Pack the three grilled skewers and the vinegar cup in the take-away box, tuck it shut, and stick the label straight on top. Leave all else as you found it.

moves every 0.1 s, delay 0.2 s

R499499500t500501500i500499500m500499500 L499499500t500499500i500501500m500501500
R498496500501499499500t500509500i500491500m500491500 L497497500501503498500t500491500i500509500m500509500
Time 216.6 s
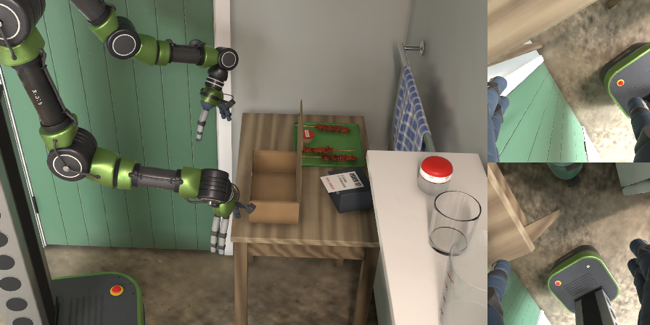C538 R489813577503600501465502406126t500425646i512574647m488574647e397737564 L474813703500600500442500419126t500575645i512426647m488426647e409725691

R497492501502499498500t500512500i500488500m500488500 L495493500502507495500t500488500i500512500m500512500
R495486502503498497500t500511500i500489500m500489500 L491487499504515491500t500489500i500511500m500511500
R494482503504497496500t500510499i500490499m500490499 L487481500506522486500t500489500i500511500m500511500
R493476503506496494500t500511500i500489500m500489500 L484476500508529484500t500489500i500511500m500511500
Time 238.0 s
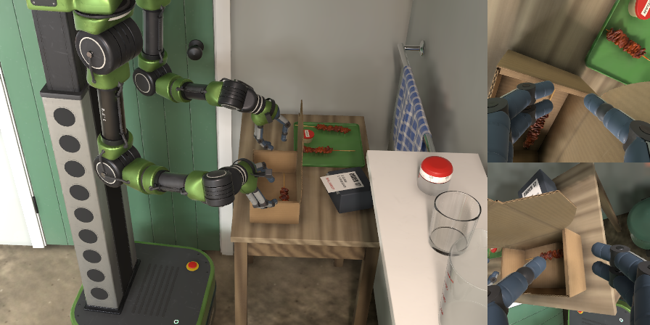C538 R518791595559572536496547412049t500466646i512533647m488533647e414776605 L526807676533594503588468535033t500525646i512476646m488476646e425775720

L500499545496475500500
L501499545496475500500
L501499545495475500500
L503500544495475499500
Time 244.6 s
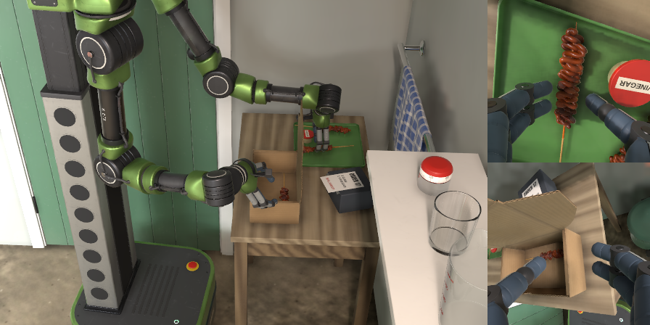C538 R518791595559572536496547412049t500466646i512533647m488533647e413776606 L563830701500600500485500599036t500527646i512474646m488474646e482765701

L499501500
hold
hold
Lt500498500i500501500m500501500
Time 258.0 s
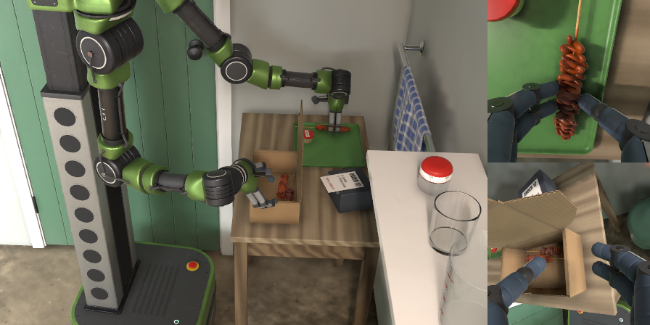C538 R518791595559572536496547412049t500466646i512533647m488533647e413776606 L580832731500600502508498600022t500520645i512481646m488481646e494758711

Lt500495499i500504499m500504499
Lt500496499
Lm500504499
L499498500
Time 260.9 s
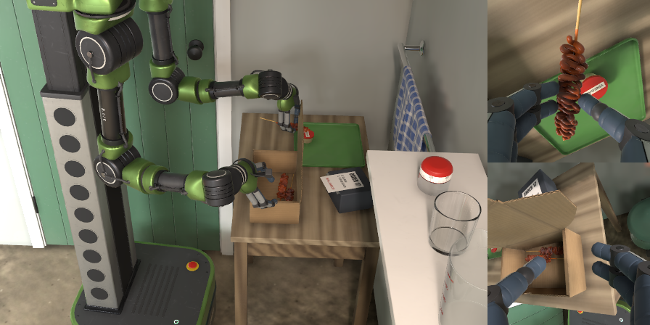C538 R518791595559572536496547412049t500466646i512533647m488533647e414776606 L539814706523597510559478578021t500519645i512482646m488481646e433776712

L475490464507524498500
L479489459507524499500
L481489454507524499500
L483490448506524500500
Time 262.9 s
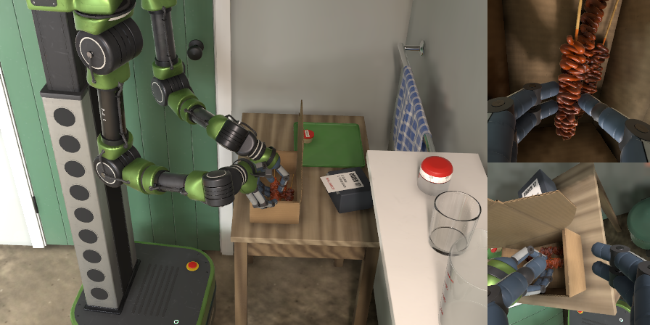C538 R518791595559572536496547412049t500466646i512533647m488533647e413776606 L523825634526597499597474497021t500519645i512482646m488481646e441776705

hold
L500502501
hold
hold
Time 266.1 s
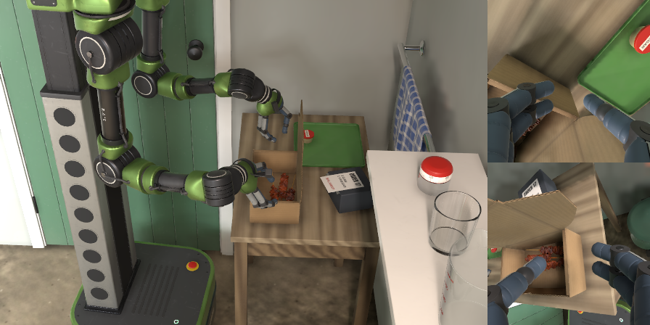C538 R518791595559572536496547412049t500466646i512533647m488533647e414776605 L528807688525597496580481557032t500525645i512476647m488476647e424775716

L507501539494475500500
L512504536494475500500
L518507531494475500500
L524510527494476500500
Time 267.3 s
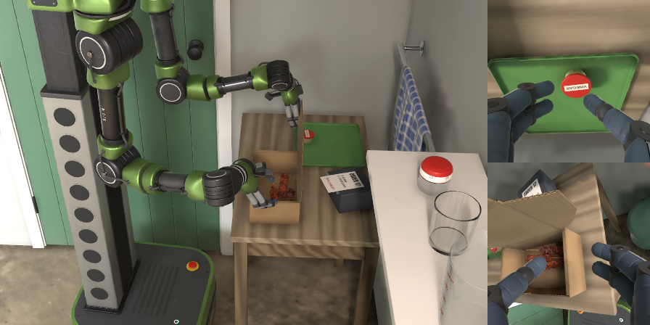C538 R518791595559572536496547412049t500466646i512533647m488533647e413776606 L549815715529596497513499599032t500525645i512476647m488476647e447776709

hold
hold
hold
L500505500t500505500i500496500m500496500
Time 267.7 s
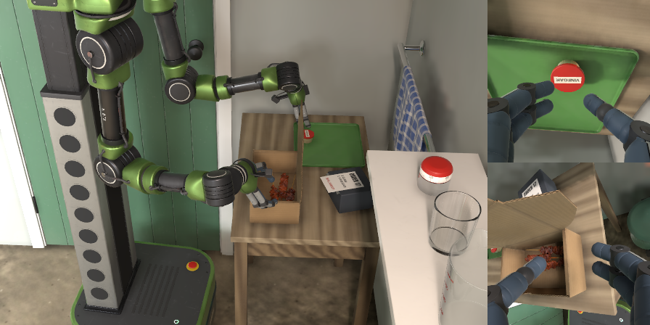C538 R518791595559572536496547412049t500466646i512533647m488533647e413776606 L552816717529596499504500600032t500525645i512476647m488476647e450776709

L501511500t500513500i500487500m500487500
L503518499t500516500i500484500m500484500
L504523499i500487500
L504525499
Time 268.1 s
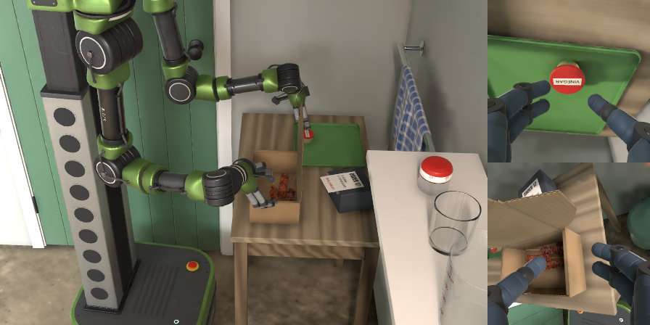C538 R518791595559572536496547412049t500466646i512533647m488533647e413776606 L553819717529596499505500600047t500533645i512469647m488469647e450776709

L503525500
L502523500
L502520500
L501513500
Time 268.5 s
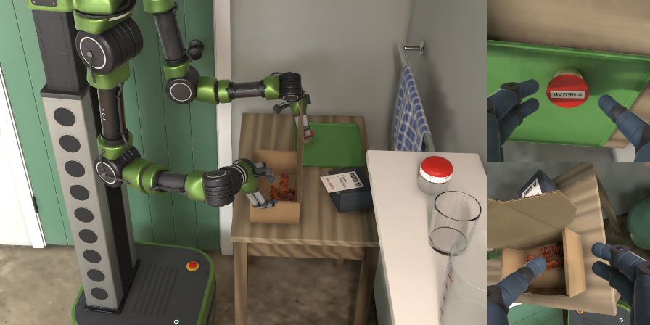C538 R518791595559572536496547412049t500466646i512533647m488533647e413776606 L554828717529596499504500600065t500542645i512459647m488460647e451775709

hold
hold
hold
Lt500496500i500504500m500504500
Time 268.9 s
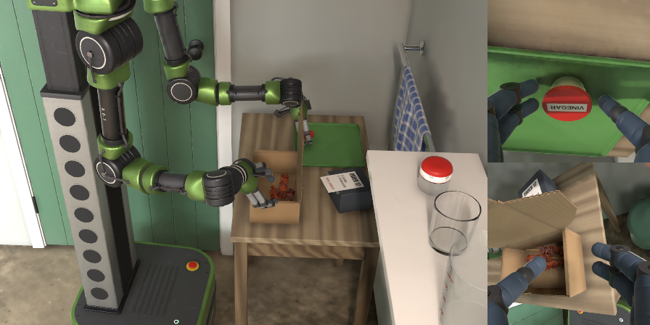C538 R518791595559572536496547412049t500466646i512533647m488533647e413776606 L555831717529596499504500600065t500542645i512459647m488459647e452775709

Lt500488500i500512500m500512500
Lt500488500i500512500
Lt500488500i500512500m500512500
Lt500498500i500502500m500502500
Lt500496499i500503499m500504499
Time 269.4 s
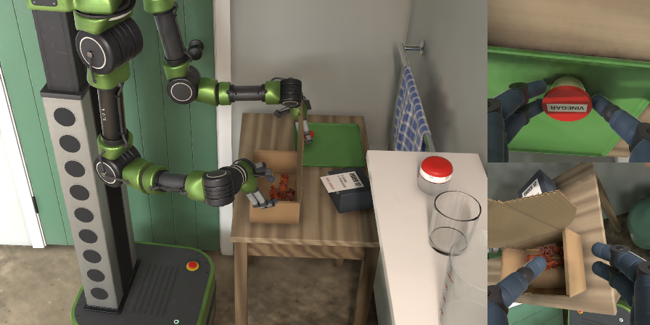C538 R518791595559572536496547412049t500466646i512533647m488533647e413776606 L555831717529596499504500600043t500530645i512471647m488470647e452775709

Lt500496499
Lt500494499i500504499m500506499
hold
Lm500505499
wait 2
R499498500 L499498500
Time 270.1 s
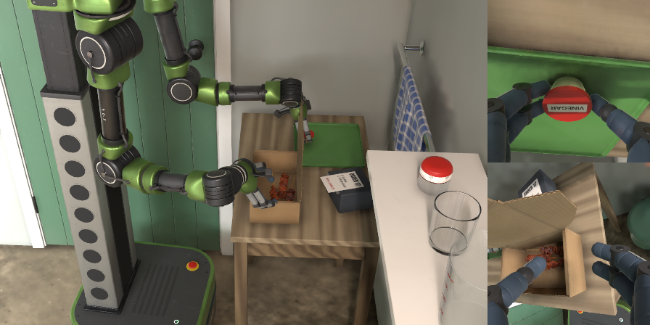C538 R518791595559572536496547412049t500466646i512533647m488533647e413776606 L555831717529596499504500600041t500529645i512472646m488471647e452775709

R499493500e500493500 L499493500e501493500
R499485500e500486500 L499485500e501485500
R499476500e501478500 L500476500e501477500
R499469500e501474499 L499469500e501474500
R499466500e502473499 L499466500e501472500
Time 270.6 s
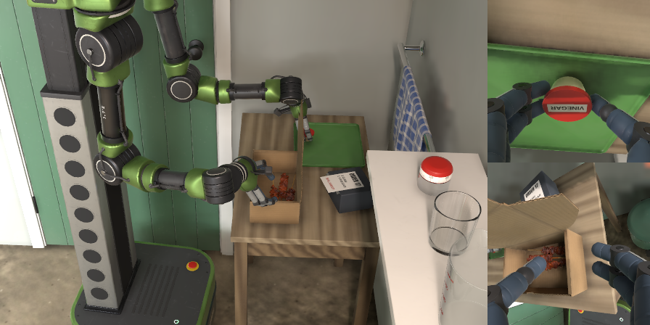C538 R518787595559572536496547412049t500466646i512533647m488533647e413773606 L555827717529596499504500600041t500529645i512472646m488471647e452772709

R499468500e501472499 L499467500e500472500
R499470500e501472499 L499470500e501472500
R499472500e500472500 L499472500e501472500
R499471500e500472500 L499472501e501472500
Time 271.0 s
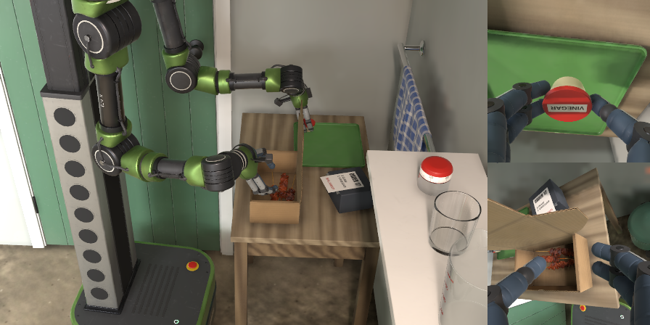C538 R518777595559572536496547412049t500466646i512533647m488533647e414764605 L555817717529596499504500600041t500529645i512472646m488471647e452763709

R499472501e500472500 L499472501e501472500
R499472501e500472500 L499472501e501472500
R499472501e500472500 L499472500e501472500
R499472500e501472500 L499472500e501472500
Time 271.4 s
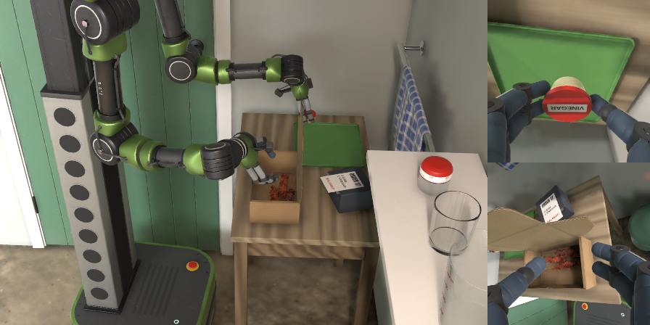C538 R518769595559572536496547412049t500466646i512533647m488533647e414757605 L555809717529596499504500600041t500529645i512472646m488471647e452756709

R499474500e500472500 L499474500e501472500
R499480500e499474500 L499480500e501474500
Re499482500 L499488500e501482500
hold
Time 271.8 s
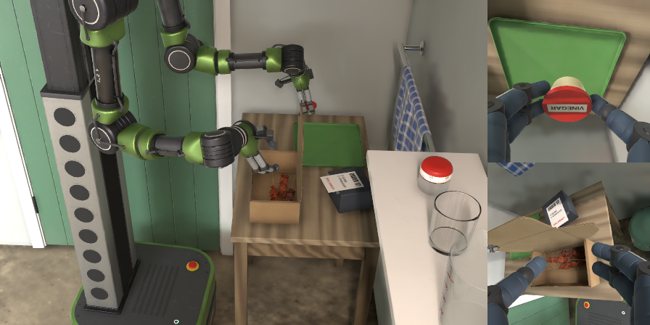C538 R518760595559572536496547412049t500466646i512533647m488533647e414748605 L555800717529596499504500600041t500529645i512472646m488471647e452747709

hold
hold
hold
L489501498
L477504496
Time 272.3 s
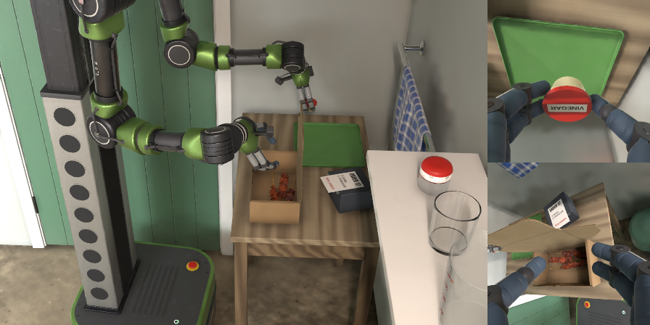C538 R518758595559572536496547412049t500466646i512533647m488533647e413743606 L555799717529596499504500600041t500529645i512472646m488471647e452742709

L459509493
L445512490
L436514485
L435514478
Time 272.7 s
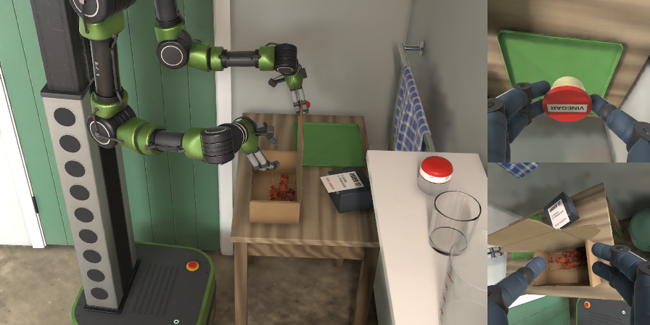C538 R518758595559572536496547412049t500466646i512533647m488533647e413743606 L544801715529596499504500600041t500529645i512472646m488471647e442743710

L445512464500500501500
L457508450
L472504438499500502500
L482501432499500503500
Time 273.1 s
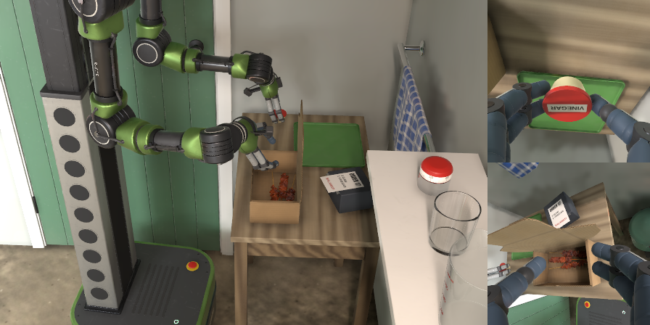C538 R518758595559572536496547412049t500466646i512533647m488533647e413743606 L526805705529596499504499600041t500529645i512472646m488471647e427743714

L488499428499500503500
L490498427499500503500
L490498426499500503500
L491498426500500503500
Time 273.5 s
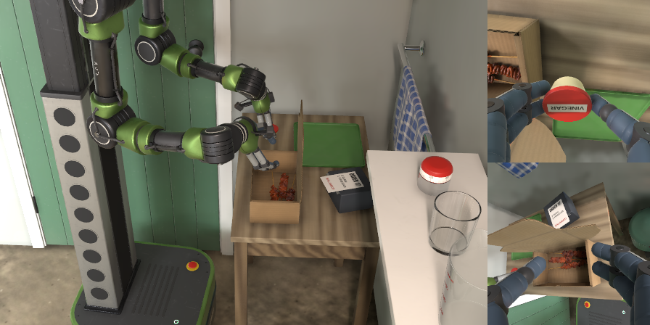C538 R518758595559572536496547412049t500466646i512533647m488533647e414743605 L521806683527596499504500600041t500529645i512472646m488471647e433743713

L491501427500500504500
L492507432499500504500
L494523450499500506500
L496539470499500507500
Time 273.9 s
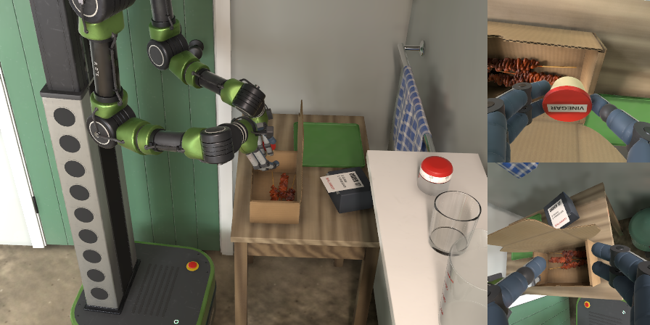C538 R518758595559572536496547412049t500466646i512533647m488533647e413743606 L518806660524597500504499600041t500529645i512472646m488471647e444743704

L497548488500500507500
L498548496499500506500
L499540500499500504500
L499531501
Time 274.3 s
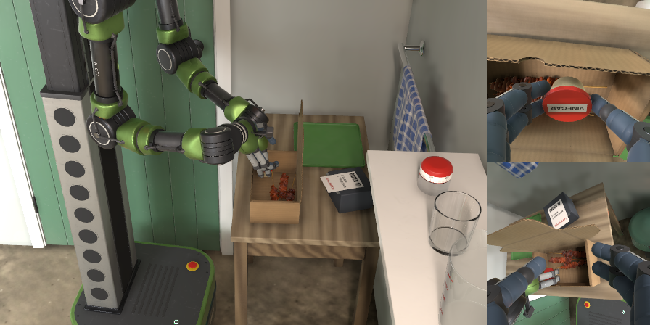C538 R518758595559572536496547412049t500466646i512533647m488533647e413743606 L516820652517599500504499600041t500529645i512472646m488471647e450741696

L502522501
L503516501
L504509500
hold
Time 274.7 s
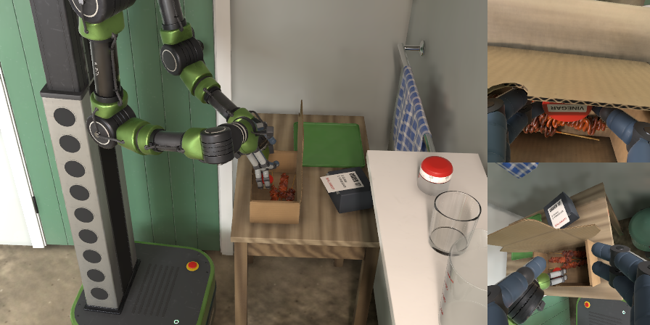C538 R518758595559572536496547412049t500466646i512533647m488533647e413743606 L517829652515599499504500600041t500529645i512472646m488471647e454740693

hold
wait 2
Rt500501500i500499500m500499500 L499500501t500497500i500502500m500503500
Rt500507498i500495499m500495499 Lt500501500i500500501m500501500
Rt500504500i500497500m500497500 Lt500501500i500498500m500498500
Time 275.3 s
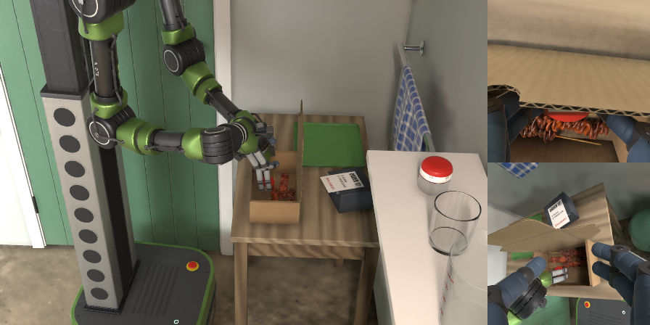C538 R518758595559572536496547412049t500466646i512533647m488533647e413743606 L518830652515599499504500600041t500529645i512472646m488471647e454740692

Rt500506499i500495500m500495500 Lt500503500i500497500m500497500
Rt500513497i500489498m500489498 Lt500503500i500496500m500496500
Rt500502500i500498500m500498500 Lt500507500i500493500m500493500
Rt500496501
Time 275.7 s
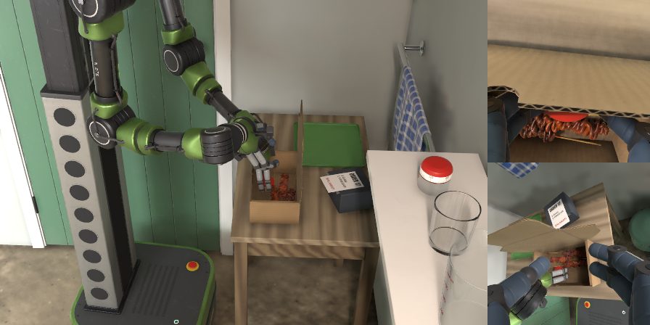C538 R518758595559572536496547412041t500471645i512529646m488530646e413743606 L517830652515599499504500600045t500531645i512470647m488469647e454740692

Ri500504501m500504501 Lm500496500
hold
hold
L499494500
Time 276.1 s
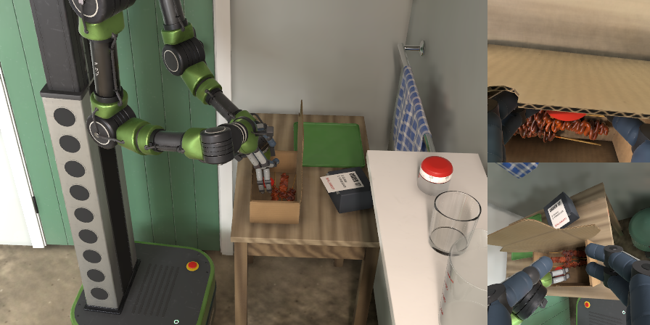C538 R518758595559572536496547412039t500471645i512527646m488527646e413743606 L518830652515599499504500600057t500538645i512464647m488463647e454740692

L499484500
L499469501500500498500
L499454503500500493500
R500500501499499500500 L501445507497496488500
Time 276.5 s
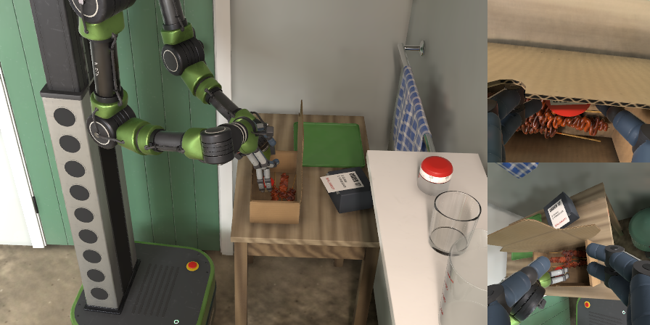C538 R518758595559572536496547412039t500471645i512527646m488527646e413743606 L518828652515599499504500600058t500538645i512464647m488463647e454740693

R502502501497498499500 L503444512492488485500
R504505501495496498500 L506451518486478486500
R507508502493493497500 L508463522480470492500
R510511502492491496500 L509474524476464497500
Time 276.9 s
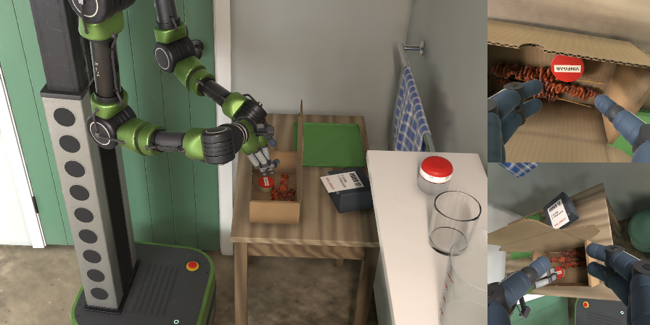C538 R518759595559573536498545411039t500471645i512527646m488527646e414743605 L519809654529596494494508600058t500538645i512463647m488463647e445743702

R512513502490490495500 L508480524474462500500
R513514502489489495500 L508482524473461501500
R513514502488489495500 L507482524474461502500
R513515502488489495500 L507482524474460502500
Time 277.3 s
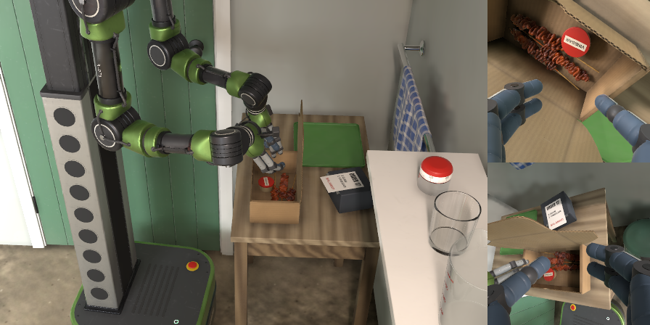C538 R522763595558573535508537408039t500471645i512527646m488527646e417744603 L522802661535592483461531587058t500538645i512463647m488463647e441743707

R513515502488489495500 L507482523475460503500
R513515502488488494500 L507483523475460503500
R513515502488488494500 L508483523476460504500
R514515502488488495500 L508483523475460505500
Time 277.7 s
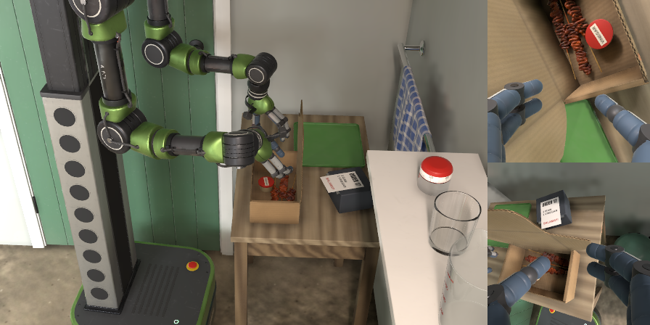C538 R527768596558575532523522405039t500471645i512527646m488527646e422744600 L525796669544586474425551543058t500538645i512463647m488463647e435744711

R513515502488489495500 L508482523475460506500
R514515502488489495500 L508482523475461506500
R513515502488489495500 L507482524475462507500
R513515502488488495500 L507482524474462507500
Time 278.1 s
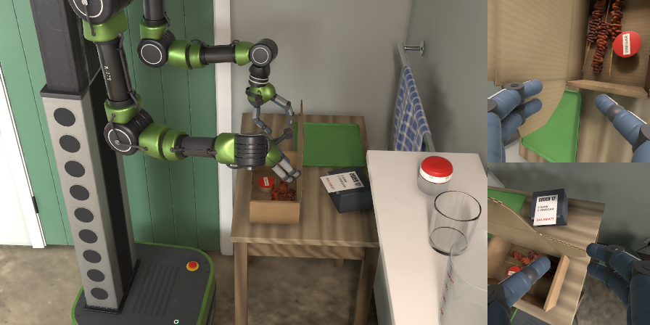C538 R532774596559575530537508407039t500471645i512527646m488527646e427743598 L528790676551582472414550492058t500538645i512463647m488463647e431743712

R513515502488488495500 L508481524473462508500
R513515501488489495500 L513483522473465508500
R512513501489490495500 L524486520476468507500
R510512501491491496500 L532491515481476506500
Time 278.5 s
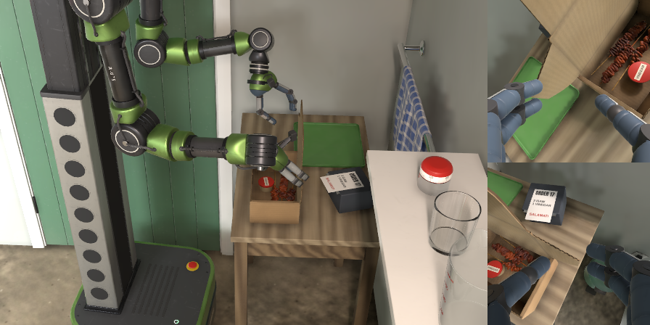C538 R536778597559576527547495412039t500471645i512527646m488527646e430743597 L531785683555578471422536449058t500538645i512463647m488463647e428743711

R508509501493493497500 L535496509
R506506501495495498500 L529499503
R503503501497497498500 L517500500499498500500
hold
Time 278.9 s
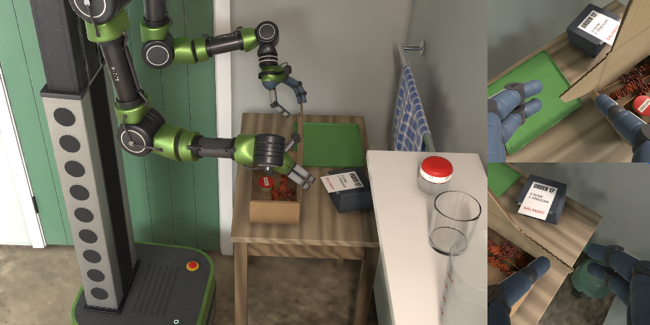C538 R540782597560576526556484419039t500471645i512527646m488527646e434742596 L542782687557576470436518425058t500538645i512463647m488463647e435744710

hold
hold
hold
R499504503 L500504496t500496500i500504500m500504500
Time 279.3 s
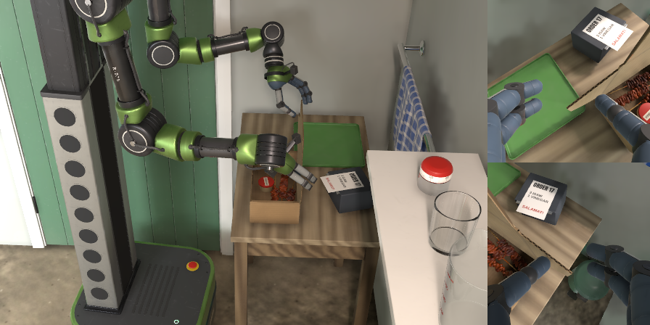C538 R540783597560575525557482420039t500471645i512527646m488527646e434742596 L544782687558576471437518424058t500538645i512463647m488463647e437744710

R499509507 L500509492t500495500i500505500m500505500
R498515512 L499515485t500495500i500505500m500505500
R498519516500501500500 L498518481t500495500i500505500m500505500
R498519516 L497519481t500499500i500501500m500501500
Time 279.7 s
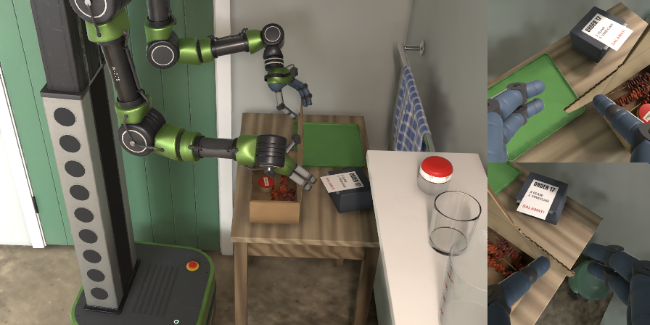C538 R540785599560576525557482419039t500471645i512527646m488527646e434742597 L544785685558576471437518424050t500534645i512467647m488467647e437744710

R499517514500502501500 L498517484499499500500t500493499i500506499m500506499
R499509511504509503500 L498510488495492503500t500497500i500503500m500503500
R499503508509518505500 L498503492490483505500t500493499i500506499m500506499
R496498505513525506500 L496498496487475507500t500501500i500500501m500501500
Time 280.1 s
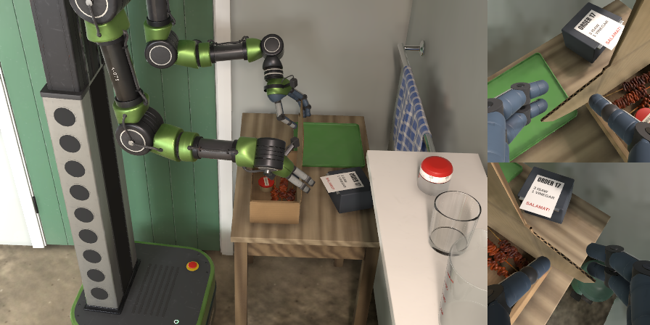C538 R540790603560576525555482419039t500471645i512527646m488527646e433743598 L544790680558576471438518424042t500529645i512471646m488471647e436744710

R493496503515528506500 L493496498485472508500i500499500
R491495502516529506500 L491495499485471508500m500499500
R490495502516529506500 L490495499485471507500t500502501
R491495502514527505500 L491496499486473506500
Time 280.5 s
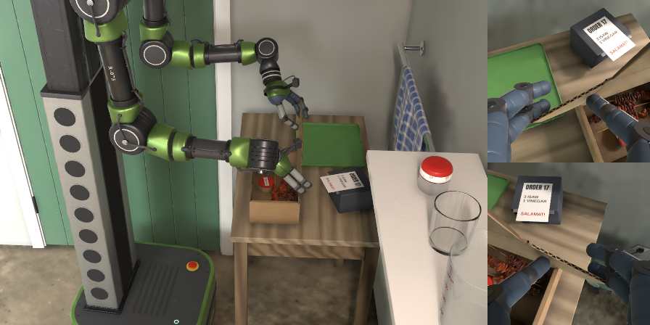C538 R539790605561577518528500404040t500471645i512527646m488528646e426743600 L542790678559578476463500407040t500529645i512472647m488472647e430743711

R492496503513525504500 L492496498487475505500
R493497503512524503500t500501500 L492497498488476504500
R492497504512524503500m500499500 L492496497488476503500t500499500
R492497504513524502500 L492497497487476503500
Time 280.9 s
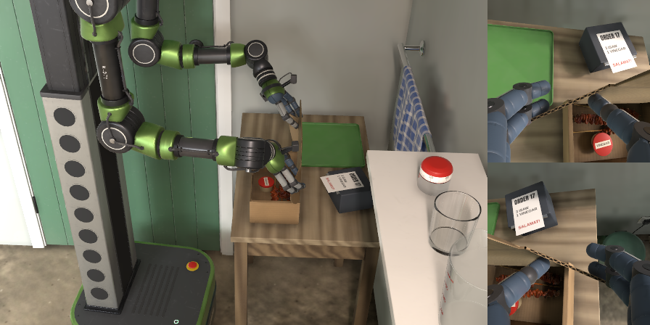C538 R536789605561578512499516401040t500470645i512527646m488529647e418744602 L540789678559579482491484402042t500530646i512472646m488471647e422742711

R492497504514523502500 L492496497487477503500
R492497506514520502500m500498500 L492497495487480503500
R493497508512516501500 L492497493488484502500m500502500
R493498511508511501500t500501501m500497500 L492498490492490501500
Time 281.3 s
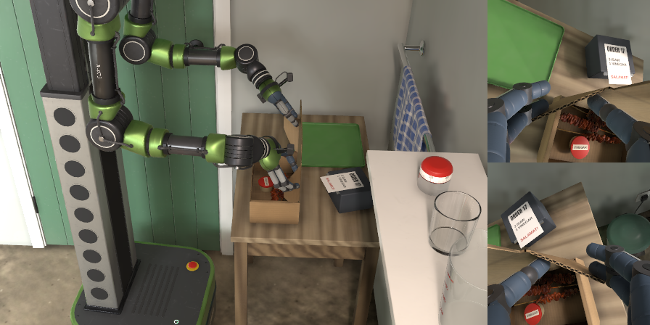C538 R534788606561579508474529408040t500471645i512527646m488530647e411743603 L537788677560579487517471406041t500529646i512472646m488470647e416741713

R492499514t500500501 L491499487
R492499516m500495499 L491499484498498500500m500504499
R494499517t500500499 L492499483m500505499
R496499517t500500499m500494499 L494499483
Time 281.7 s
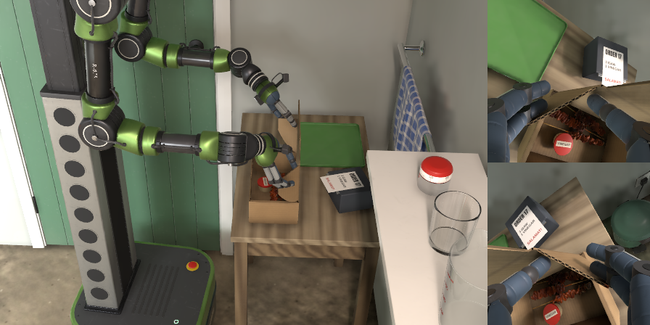C538 R532788610561579507465535413041t500471646i512527646m488531647e407743603 L535788673560579486526465410042t500529646i512472646m488469647e413740716

R498500517 L496500483m500506499
R499500515m500494499 L498500486
R500500512 L499500488m500506499
R500499508m500495499 L500499493
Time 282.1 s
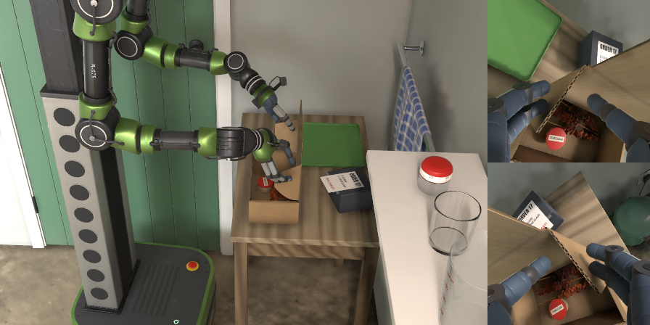C538 R531788615561579507465535413040t500471645i512527646m488529647e405742603 L534788669560579486526464410041t500529646i512472646m488471647e414740717

L500499496
hold
hold
hold
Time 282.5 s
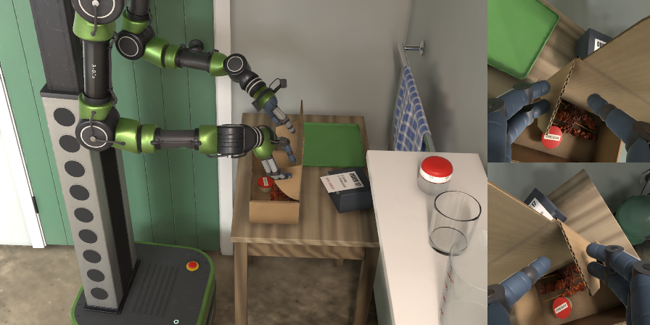C538 R531788617561579507465535413039t500471645i512527646m488527647e405742602 L534788666560579486526464410040t500529646i512472646m488473647e415741718

R499500498498496499500t500504500i500496500m500498499 L499500502503503499500t500495500i500504500m500502500
R498500495495492499500m500499500 L499500505505508499500t500494500i500505500m500501500
R498501490490486498500t500504500i500496500 L499501510510514498500t500494500m500499500
R497502487487480497500t500504500i500496500m500499500 L499501513513520497500t500494500i500505500m500499500
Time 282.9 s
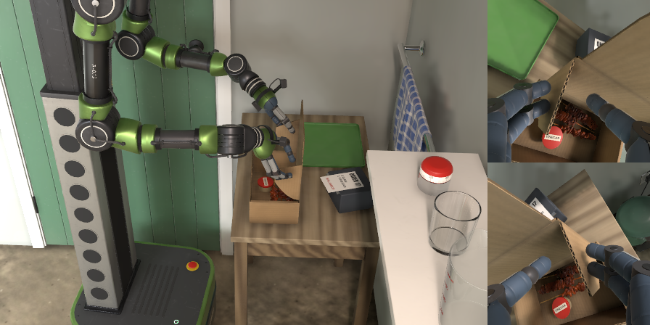C538 R531788617562578508468534411035t500474645i512525646m488528646e406742602 L534788667560579486523466409035t500526646i512474646m488473647e415741718

R497502485484477497500t500504500i500496500m500499500 L499502516515523496500t500494500i500505500m500501500
R497502485484476497500t500504500i500496500 L498502516516524496500t500494500i500505500m500501500
R498501487486479498500t500504500i500496500 L498502514514521496500t500494500i500505500
R498501489489484498500t500504501i500496501 L498501510511516497500t500494500i500505500
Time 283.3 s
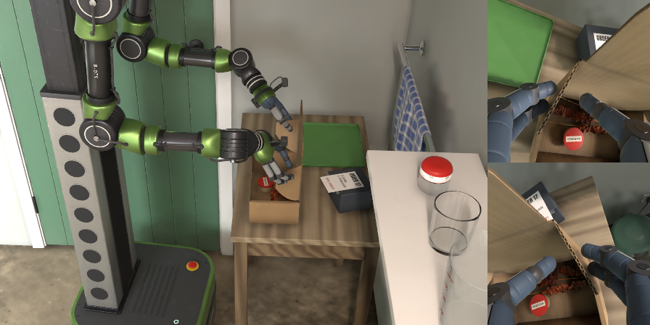C538 R531788613562578510488522403030t500478645i512521646m488528647e408743603 L534788671560578485503478402027t500519646i512479646m488471647e416741716

R498500493493490499500t500504501i500496501 L499500507507510498500t500494500i500505500
Rt500505500i500495500 Lt500494500i500505500
Rt500506500i500494500 Lt500494500i500505500
Rt500506500i500494500 Lt500494500i500505500
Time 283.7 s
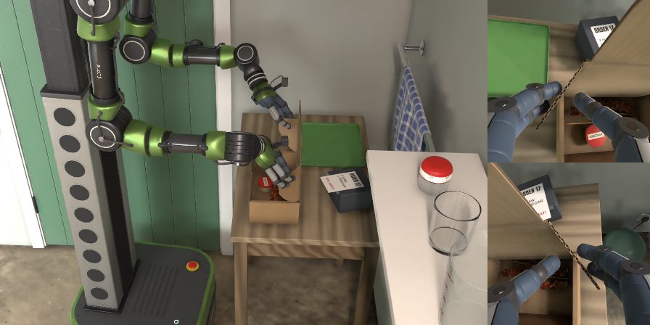C538 R531789610562578511505510401023t500482646i512517647m488527647e412743603 L534789674560578483485490402017t500512646i512485647m488472647e417741713

Rt500506500i500494500 Lt500498499i500501500m500502500
Rt500506500i500500499 Lt500496497i500504498m500505499
Rt500506500 Lt500493495i500507496m500508498
Rt500502499i500496499m500498500 Lt500490495i500509496m500509498
